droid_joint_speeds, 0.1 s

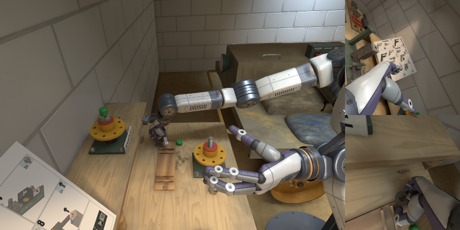R joints 65 7 -36 33 19 -79 63, 748 -215 9, -15 26 -96, 64 -71 -29, 30, tips 16 16 107, 16 78 108, 6 44 75, -10 40 66, -22 39 60. L joints 24 24 -15 137 -12 -71 134, 566 207 370, 86 -49 15, -51 -84 15, 96, tips 15 12 123, 21 -106 124, 4 -106 125, -13 -107 122, -28 -104 102. Torso joints 665. Base. Camera 647 511 658, 4 -83 -56, -100 -2 -4

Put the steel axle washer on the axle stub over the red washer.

[0.00, -0.02, 0.00, -0.05, -0.01, 0.03, 0.00, 0.75, 0.005, 0.025, 0.000, 0.006, -0.026, 0.000, 0.000, 0.000, 0.000, 0.000, 0.000, 0.000, 0.000, 0.000, 0.000, 0.00, 0.00, 0.00, 0.00, 0.00, 0.00, 0.00, 0.00, 0.000, 0.000, 0.000, 0.000, 0.000, 0.000, 0.000, 0.000, 0.000, 0.000, 0.000, 0.000, 0.000, 0.000, 0.000, 0.000, 0.000, 0.000, 0.00]
